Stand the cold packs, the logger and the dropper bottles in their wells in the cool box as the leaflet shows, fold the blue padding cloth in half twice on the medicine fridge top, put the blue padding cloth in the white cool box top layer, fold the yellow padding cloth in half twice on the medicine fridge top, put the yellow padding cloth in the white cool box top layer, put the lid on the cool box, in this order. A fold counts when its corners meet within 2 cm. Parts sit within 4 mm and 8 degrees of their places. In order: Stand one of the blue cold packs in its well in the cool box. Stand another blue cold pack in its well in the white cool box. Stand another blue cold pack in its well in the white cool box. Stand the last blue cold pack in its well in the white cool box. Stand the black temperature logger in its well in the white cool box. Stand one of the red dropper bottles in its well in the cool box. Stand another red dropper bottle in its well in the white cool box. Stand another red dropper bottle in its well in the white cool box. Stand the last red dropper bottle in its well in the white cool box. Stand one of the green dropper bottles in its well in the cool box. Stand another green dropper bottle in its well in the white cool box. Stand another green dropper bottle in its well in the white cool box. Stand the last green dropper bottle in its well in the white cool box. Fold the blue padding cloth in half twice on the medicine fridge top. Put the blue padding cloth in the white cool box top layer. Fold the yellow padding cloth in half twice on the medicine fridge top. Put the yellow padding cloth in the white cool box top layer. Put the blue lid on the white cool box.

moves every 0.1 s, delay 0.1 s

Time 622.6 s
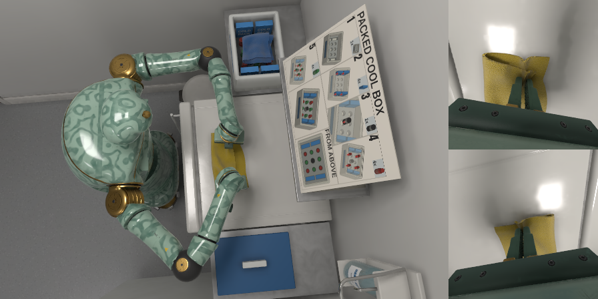C578 R504811277504600501401504485004e469752212 L503818322500600500600500495008e483771391

L500500500
hold
L500500500500500500494
hold
L499500500500500500496
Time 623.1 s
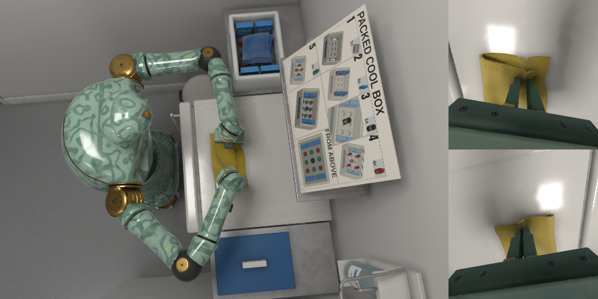C578 R504811277504600501401504485004e469752212 L503818322500600500600500495010e483771391

hold
L499500500500500500497
hold
L500500500500500500497
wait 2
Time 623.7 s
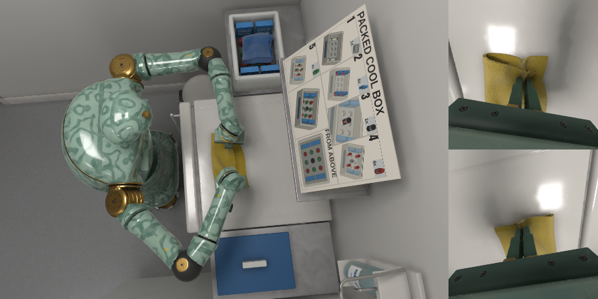C578 R504811277504600501401504485004e469752212 L503818322500600500600500495007e483771391

hold
L498499501
L497498502500499499500
L496495502500498498500
L496492502500497497500
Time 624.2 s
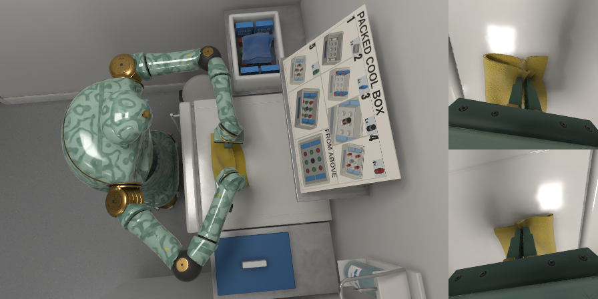C578 R504811277504600501401504485004e469752212 L502818323500600500600500496007e483771392

L496490502500497498500
L496491501500498499500
L497494501500499499500
L498496501500499499500
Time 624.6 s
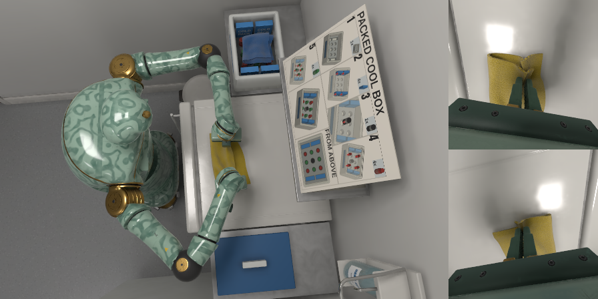C578 R504811277504600501401504485004e469752212 L501814323503600500600497500007e483769393

hold
hold
hold
L500499500501500500521
L501498500
